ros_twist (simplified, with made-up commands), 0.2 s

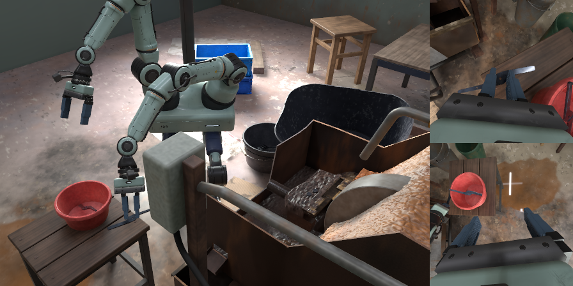R 228 -404 292, 44 -23 -87, -56 -82 -7, 94. L 511 -187 89, 61 6 -79, 9 -100 0, 25. Camera 1415 55 1007, -82 3 -58, 4 100 0

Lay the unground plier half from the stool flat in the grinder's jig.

right_twist: {linear: {x: 0.000, y: 0.000, z: 0.000}, angular: {x: 0.00, y: 0.00, z: 0.00}}
right_gripper: {position: 0.094}
left_twist: {linear: {x: -0.005, y: 0.133, z: 0.176}, angular: {x: -0.10, y: -0.05, z: -0.36}}
left_gripper: {position: 0.000}
